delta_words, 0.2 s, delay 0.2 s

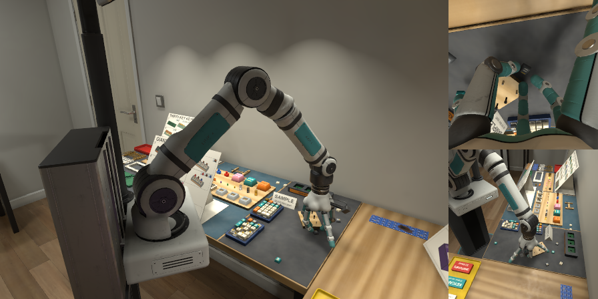R 327 618 848, 0 100 0, -98 0 19, 27, tips 0 -22 147, 113 -37 129, 12 17 147, -13 18 147, -113 -37 129. Base. Camera 644, -1 34 94, 100 2 0

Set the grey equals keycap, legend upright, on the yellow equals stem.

R down 11 tipaway 0 open 1t500500500i501500499m500500500r500500500l499500500 B500500500
